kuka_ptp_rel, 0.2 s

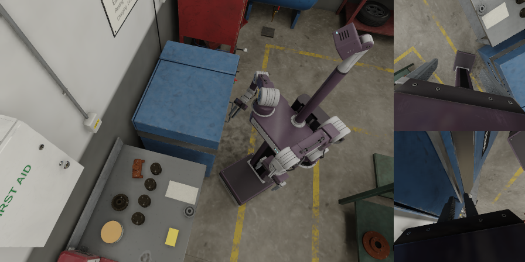R joints 126 111 58 35 64 -38, 67 -405 934, 80 21 -57, -57 57 -59, 24. L joints 0 9 85 0 86 0, 387 186 1488, 0 0 -100, 0 -100 0, 110. Torso joints 988. Camera 843 255 2526, -25 -38 -89, -86 51 3

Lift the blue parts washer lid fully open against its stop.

R: PTP_REL {A1 0.77, A2 3.45, A3 -4.49, A4 0.59, A5 3.17, A6 -2.64}
